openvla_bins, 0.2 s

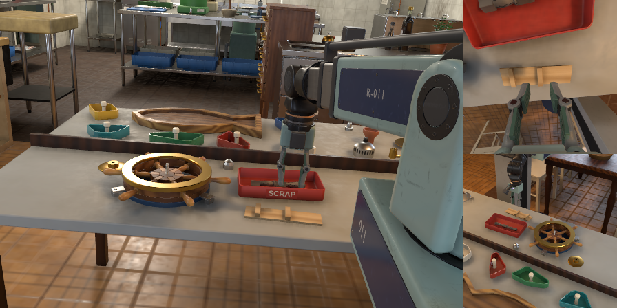R 139 58 1014, -7 93 35, 99 10 -8, 34. Base. Camera 500, 7 -93 -36

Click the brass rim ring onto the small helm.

128 130 129 128 128 128 90 128 128 128
